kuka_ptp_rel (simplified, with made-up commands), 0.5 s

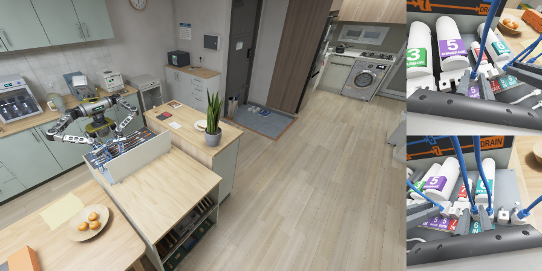R joints 86 50 -106 100 -149 35 69, 606 -195 71, 78 22 -58, 28 -96 1, 21. L joints 79 10 -96 78 -148 46 66, 610 -83 70, 72 -37 -58, -46 -89 0, 21. Torso joints 349. Base. Camera 1972 -505 1151, -53 60 -60, 75 66 0

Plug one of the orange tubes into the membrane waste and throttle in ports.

R: PTP_REL {A1 16.14, A2 -0.30, A3 -10.84, A4 4.82, A5 26.88, A6 5.90, A7 -25.48}
L: PTP_REL {A1 9.52, A2 5.14, A3 -2.59, A4 7.99, A5 23.50, A6 7.01, A7 -20.02}
L: GRIP(24.6)
